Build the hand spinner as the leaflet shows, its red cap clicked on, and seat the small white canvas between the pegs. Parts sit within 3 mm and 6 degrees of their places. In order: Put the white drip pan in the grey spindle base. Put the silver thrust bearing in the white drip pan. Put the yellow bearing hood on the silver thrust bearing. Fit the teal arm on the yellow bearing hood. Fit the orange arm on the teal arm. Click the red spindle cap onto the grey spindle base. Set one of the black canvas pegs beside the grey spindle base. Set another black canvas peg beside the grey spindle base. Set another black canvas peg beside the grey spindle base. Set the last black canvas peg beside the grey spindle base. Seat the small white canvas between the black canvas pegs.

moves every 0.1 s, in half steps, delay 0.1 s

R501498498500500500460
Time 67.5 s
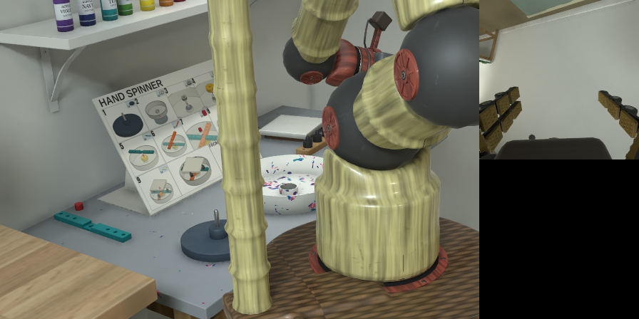C520 R585584547589533530462521590132e541494449

R489498507499498504460
R471498521497494509460
R449500539494488517500
R430502551492484523500
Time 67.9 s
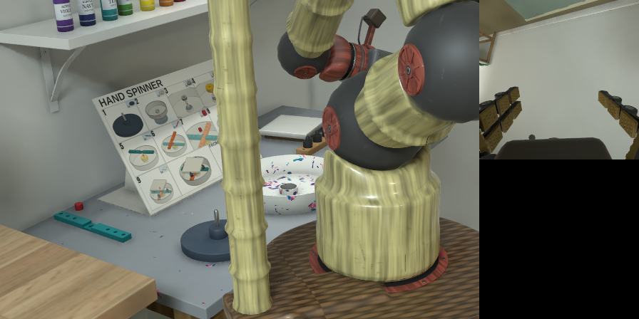C520 R578585552586539533457521588130e542492451

R422504556492480527460e502486505
R423506557491476531460e504490495
R427508552493474531460
R430508551493472530460
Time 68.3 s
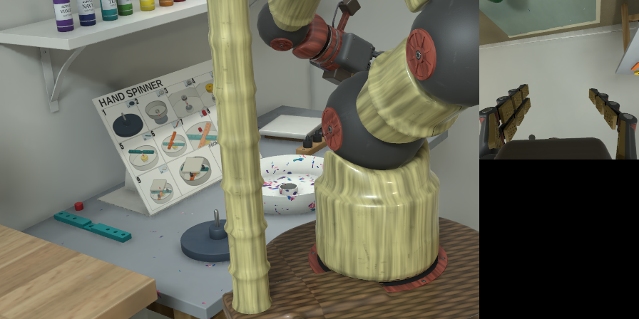C520 R562587564570558542440516578098e542490452

R431512549494470528464
R430514551496470528500
R427518552498470529500
R425520553500470528500
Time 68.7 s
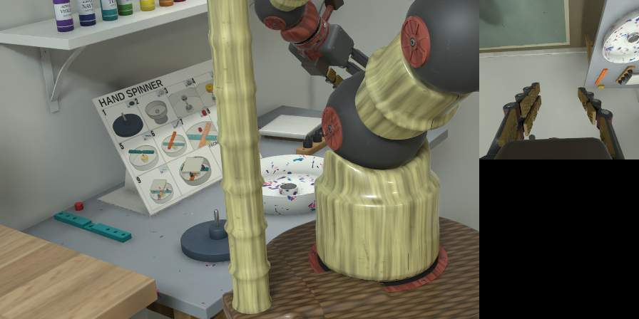C520 R546591575547571552423505564062e541486455

R424522555503470527500
R424524555504472525500
R436524547504478518500
R451518533504484512500e491508529
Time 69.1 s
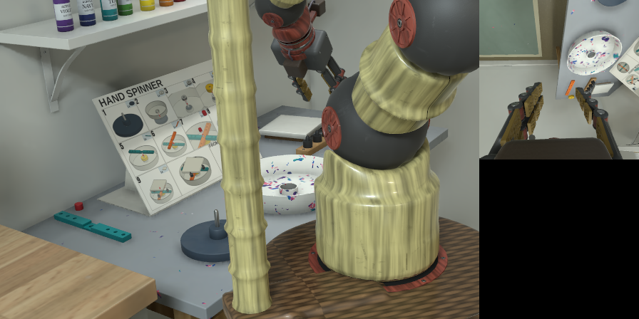C520 R530596586525576560413491548062e539486462

R472510517502490507500e494506517
R492500505500496504500e497504508
R500496500
hold
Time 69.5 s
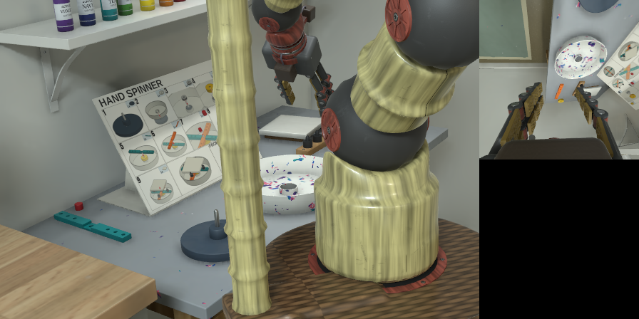C520 R526598589520577561411488545062e538486464

hold
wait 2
R505496498
hold
hold
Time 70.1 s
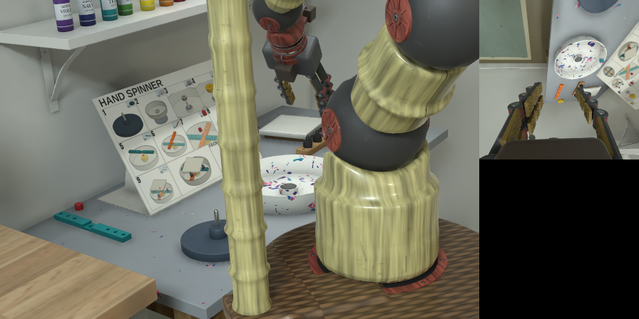C520 R526598589520577561411487545062e538486464

hold
hold
B503495503
B507488509
B512480515
